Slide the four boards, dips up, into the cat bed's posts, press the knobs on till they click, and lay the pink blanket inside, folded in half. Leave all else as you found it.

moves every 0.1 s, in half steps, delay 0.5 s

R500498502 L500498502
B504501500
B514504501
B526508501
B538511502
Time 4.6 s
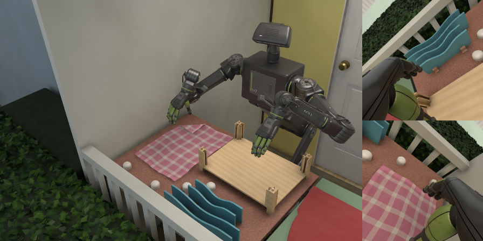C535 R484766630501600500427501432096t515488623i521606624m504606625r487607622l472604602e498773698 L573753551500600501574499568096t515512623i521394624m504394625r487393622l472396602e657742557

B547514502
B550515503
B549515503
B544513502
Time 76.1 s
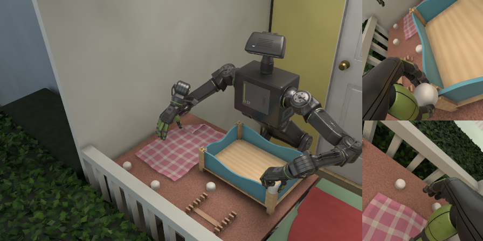C535 R472766600501600500428501430096t515488623i521606624m504606625r487607622l472604602e484774668 L579782517497600502579504439033t516479624i524432625m505430624r490457556l478458551e659751536

hold
hold
L500512500t503458483i496520494m500520493
L500506502t502466488i497516495m500517494r500500499l500499499
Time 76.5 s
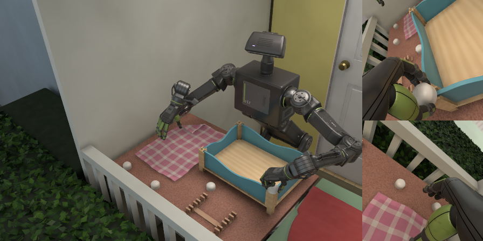C535 R472765600501600500428501430096t515488623i521606624m504606625r487607622l472604602e484774668 L579782517496600502579504439033t517479624i525432625m505430624r490457556l478458551e659751536

L500500502t501473493i497512497m501513497
L500496502t500482496i498508498m501509498r500499499
L500496504t500488498i499505499m501506499
L500496504t499490498i499504499m500505499
L500490502t499493499i499502500m500504500r500501501l500501501
L500486502t499495500i499501500m500503500r500501502l501501502
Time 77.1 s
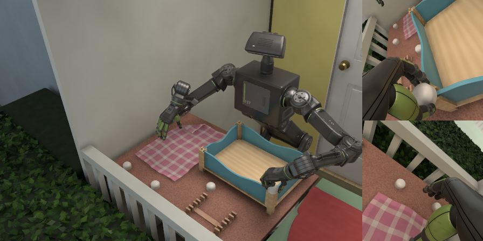C535 R471766600501600500428501430096t515488623i521606624m504606625r487607622l472604602e484774668 L579782517497600502579504439034t516479624i524432625m505430625r490457555l478457550e659751536

L500482502t500495499m500503499r500502503l501502503
L500480504i500503499r500501503l501501503
L500482504r500501503
Li500503499l500501502
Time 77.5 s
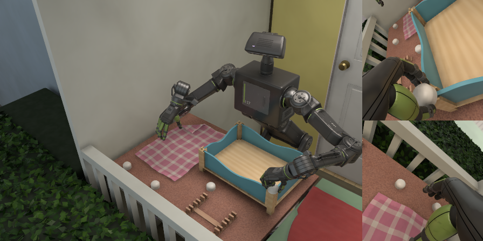C535 R471766600501600500428501430096t515488623i521606624m504606625r487607622l472604602e484774668 L579782517498600502579503439036t516481624i524431625m506429626r490456555l478457550e659751536

Lt500494500r500501502
Ll501501502
Lr500500502
Rr500499500 Lt501495499
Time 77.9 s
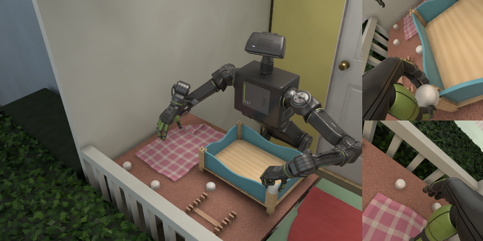C535 R471766600501600500428501430096t515488623i521606624m504606625r487607622l472604602e484774668 L579779517497600502579503439038t516482624i524430626m506428626r490458559l478459553e659750535

Ri501500500m501500500r500480501l501492504
Ri502500500m502500500r501448487l503463506
Ri502500500r502437457l507439486
Rr502458447l506447460
Rr502486461l505473456
Rr501499487l501496474
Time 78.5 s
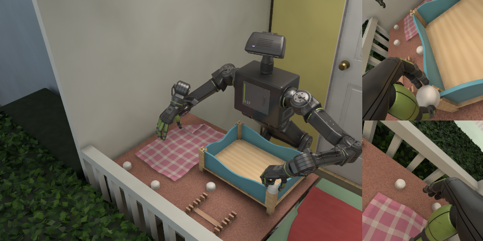C535 R471766600501600500428501430096t515488623i521606624m504606625r487605622l472604602e484774668 L579779517497600502579503439038t516482625i524430625m506428626r490459562l479460556e659750535

Rr500500498l500500491
R498498502t500505501i500493501m500494500r500501497l500501495 L500496502t500496500i500501500m500502500
R484498503t500512501i500485501m500488500e491490513 L500482502t500499500m500501500
R466498503t500513501i501486501m500488500e482476529 L500466502t500501500i500499500m500499500e494488494
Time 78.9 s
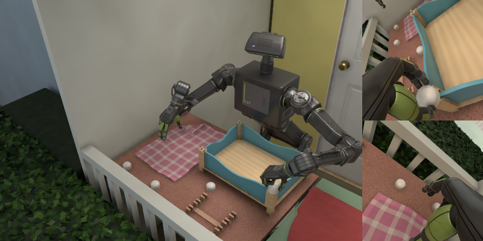C535 R471766600501600500428501430096t515488623i523606624m506606625r489540575l479539579e484774668 L579779517497600502579503439038t516482624i524430625m506428626r490459562l479460556e659750535

R442498505500498500500t500513500i501489500m500488500r500500499l500500499e475464542 L500444504t500504500i500495500m500495500e489482493
R420498504498496502500t500505500i500496500m500495500e479466538 L500430504t500513500i500483500m500485500r500500502l500500502
R404498505t500505500i500497500m500495500 L500438504t499510500r500501503
R398496504498498502500t500506500 L500456502
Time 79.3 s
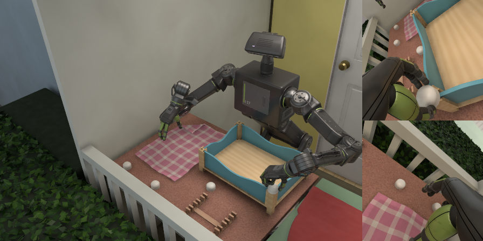C535 R471766600501600500428501430096t515491624i523601625m506603625r490540568l479539561e483773669 L579779517498600502579503439038t516482625i524430625m506428626r490459562l479460556e659750535

R396496502498498502500t501519499i499492500m500492499r500500498l500500498 L500478502l500500502
R394496502496496502500t500507500i500497500m500496500r500500499l500500499 L500490502r500500501
R396498504t500496500i500501500m501500500r500500501l501500500 Li499500500
R398498504496498504500 Lr500500501
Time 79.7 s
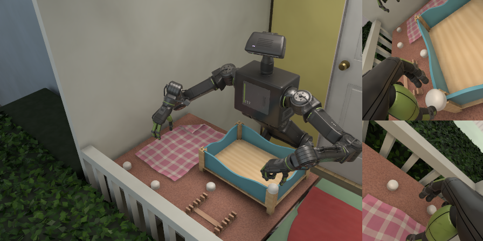C535 R457765600500600500429500429070t515504624i524588626m506590625r490540566l479539560e479766676 L580767517497600502579503439055t516489625i524420626m506419626r490459563l479461557e656747534

R400510502496496504500r500500501l500500501
R406530503498496504500
R426558502
R450582500
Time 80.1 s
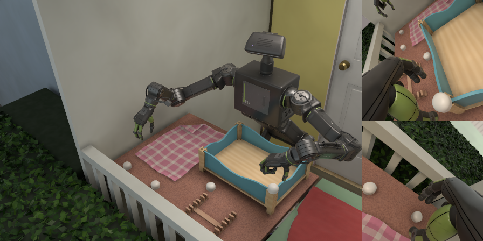C535 R434765600500600499431499428052t516516624i523583626m506584625r490540565l478539559e477760674 L579763517498600502579503439064t515493625i524414625m506414626r490460565l479461559e655746533

R476598502
R494602500
R500596500
R502588502
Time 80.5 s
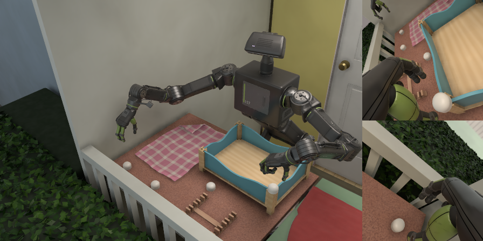C535 R414770600499600497433497426064t515508624i524586626m507587625r490540566l478539560e476756670 L579763517498600502579503439064t515493625i523414625m506414626r490460566l479461559e655746533

R502566502
R502542502498500500500
R502520502
hold
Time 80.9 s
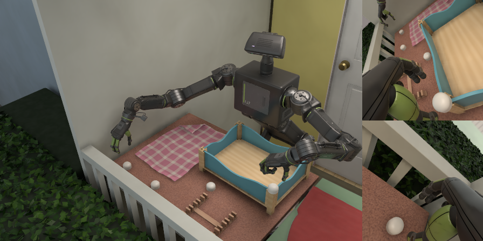C535 R409791600498600497433497426064t515508624i524586626m507587625r490540566l478539560e479764670 L579763517498600502579503439064t515493625i523414625m506414626r490460566l479461559e655746533

hold
hold
hold
hold
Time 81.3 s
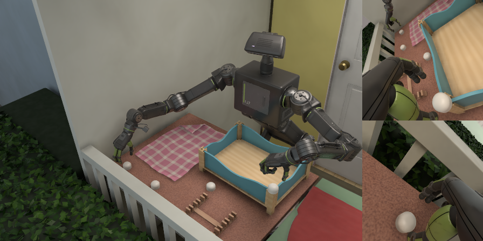C535 R409803600498600497433496426064t515508624i524586626m507587625r490540566l478539560e481768671 L579763517498600502579503439064t515493625i523414625m506414626r490460566l479461559e655746533

hold
R502496502
hold
R500496504
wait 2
R500510504t500506500i500496500m500495500
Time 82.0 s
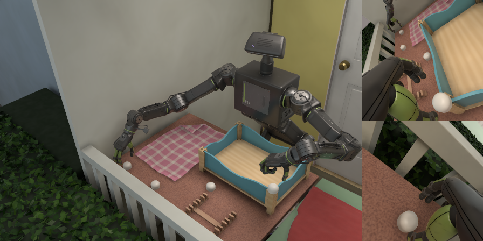C535 R409804600498600497433496426064t515508624i524586626m507587625r490540566l478539560e481769671 L579763517498600502579503439064t515493625i523414625m506414626r490460566l479461559e655746533

R498524504
R498538504i500496500m500495500
R500544504t500504500i500495500m500495500
R502540504t500504500m500495500
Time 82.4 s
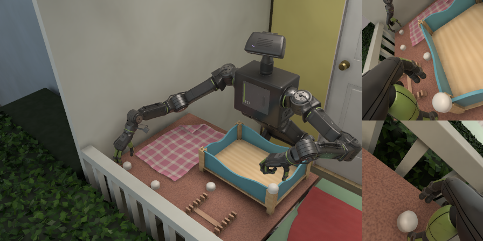C535 R409804600498600497433496426064t515508624i524586626m507587625r490540566l478539560e481769671 L579763517498600502579503439064t515493625i523414625m506414626r490460566l479461559e655746533

R500530502i500495500m500495500
R500514502t500504500i500495500m500495500
R502504502t500504500i500494500m500495500
Ri500494500m500495500
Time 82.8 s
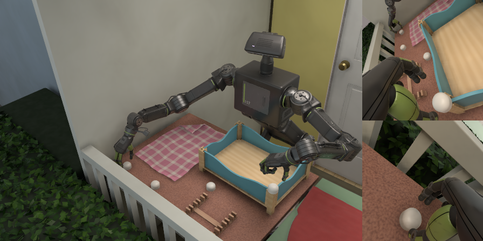C535 R409811601498600497433496426052t515514624i524581626m507581625r490540566l478539560e482771671 L579763517498600502579503439064t515493625i523414625m506414626r490460566l479461559e655746533

Rt500504500i500494500m500498500
Ri500498499
R500498502t500512498i499495499m499495499r500500498l501500498
Rt501520495i499491497m499491497r500500497
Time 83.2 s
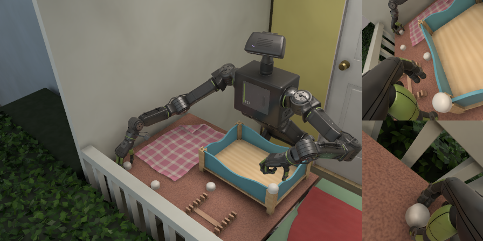C535 R409816601498600497433496426041t515518624i524574626m507574625r490540566l478539560e483772670 L579763517498600502579503439064t515493625i523414625m506414626r490460566l479461559e655746533

Rt502522495i499489498m499490497l501500497
Rt502522495i499488498m500489497r500500497l501500497
Rr500500497
Rr500500497l500500498
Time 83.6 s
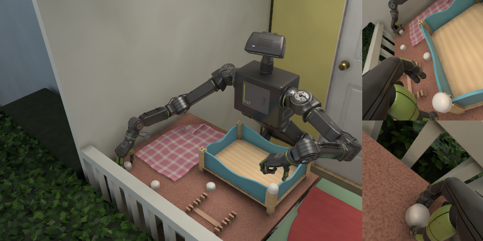C535 R409816601498600497433496426039t515518625i524572626m507573625r490540566l478539560e483773670 L579763517498600502579503439064t515493625i523414625m506414626r490460566l479461559e655746533

Ri498488497r500500497l500500498
R500494502
R500480502r500501497l500501498
R502460502
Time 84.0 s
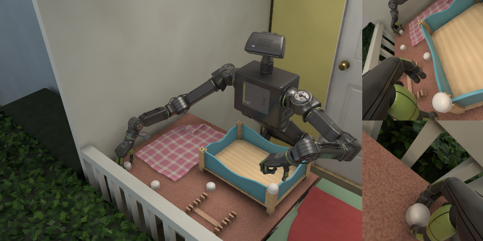C535 R409816601498600497433496426037t515520624i524572626m506572625r490540562l479539556e483772670 L579763517498600502579503439064t515493625i523414625m506414626r490460566l479461559e655746533

R502430502
R500406504r499501499l500501498
R500390502
R502388502502500500500
